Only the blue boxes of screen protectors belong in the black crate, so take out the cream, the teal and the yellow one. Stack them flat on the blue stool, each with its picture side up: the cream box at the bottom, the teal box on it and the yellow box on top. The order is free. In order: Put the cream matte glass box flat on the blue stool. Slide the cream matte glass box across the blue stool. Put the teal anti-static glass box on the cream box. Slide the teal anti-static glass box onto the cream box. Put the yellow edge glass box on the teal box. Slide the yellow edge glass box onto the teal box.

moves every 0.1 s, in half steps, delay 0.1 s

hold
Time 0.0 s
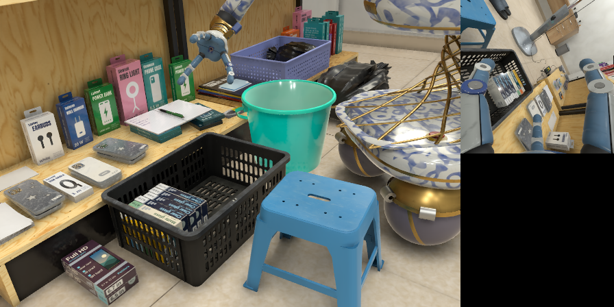C528 R476576515474529408411457512142t500418647i571541647m429541647e547503547

Rt500498499i502501499m498501499
Rt500490495i509505495m491505495
Rt500481488i518510489m482510489
Rt500476483i521512484m479512484
Rt500482485i517510486m483510486
hold
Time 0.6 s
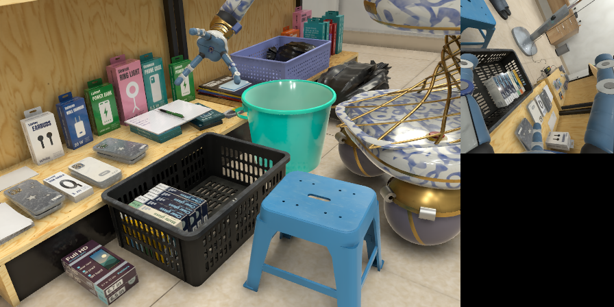C528 R476576515474529408411457512142t500397633i589551635m411551635e547503547

hold
hold
Rt500499500i499500501
Rt500508508i488493510
Rt500522517i481489514
Rt500521515i480488514
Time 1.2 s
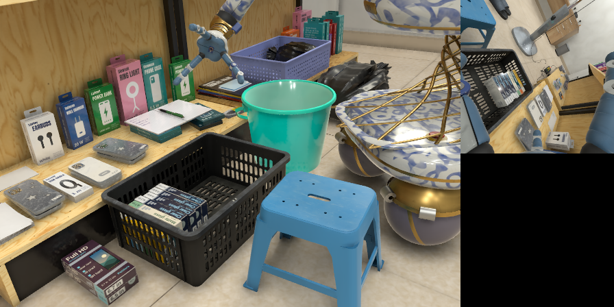C528 R476576515474529408411457512142t500395631i590552634m405555629e547503547

Rt500523513i479488511
Rt500521510i479488509
Rt500516507i478487507
Rt500510504i478487505
Rt500504501i483490502
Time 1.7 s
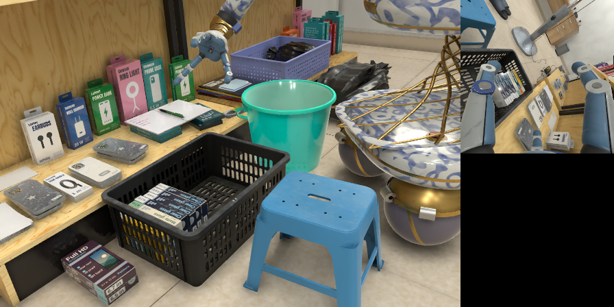C528 R476576515474529408411457512142t500427650i558533650m405555629e547503547

Rt500503500i487493500
Rt500503500i491495498
Rt500506501i492496498
Rt500508501i493496498
Rt500508500i493496497
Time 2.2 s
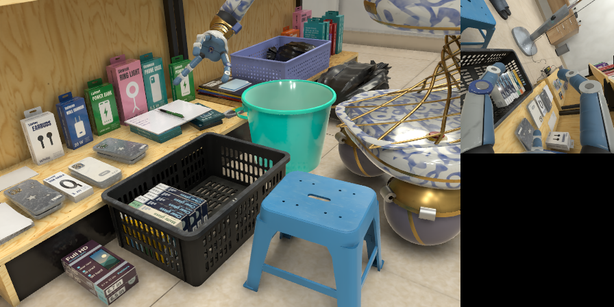C528 R476576515474529408411457512131t500434652i539523650m405555629e547503547

R501500492502496500500t500507499
R507504469506486501500t500507499
R513508441514474503500t500508499
R523512416520460502500t500509499
R535514396527444506500t500509498e462470437
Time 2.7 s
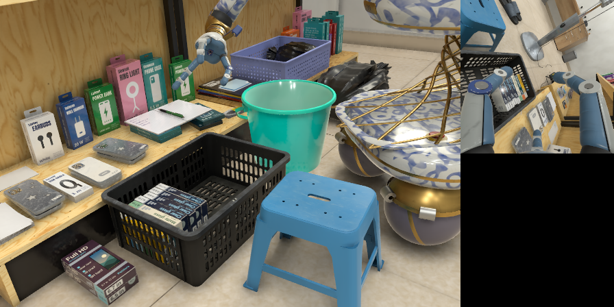C528 R479577506487536408411455495118t500447651i533519647m405555629e544501544

R548516385533432509500t500509498e455462422
R558514382537420513500t500508497e453454400
R563518394544406520500t500506498e457448379
R550526433553396531500e468444372
R513528485558394543500e481448379
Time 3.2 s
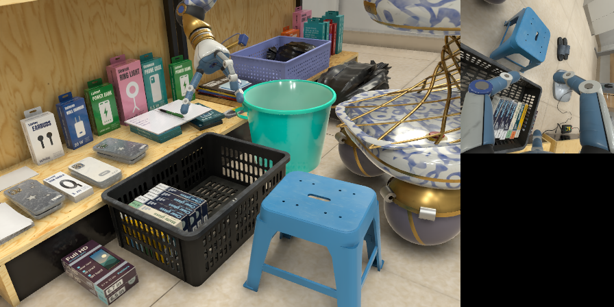C528 R495584478540568438449460424110t500460647i533519647m405555629e532490520

R464520527559392553500e494450390
R422502543555390557500e503454401
R393480534553384555500e508462407
R379464513551378550500
R376452485548376542500
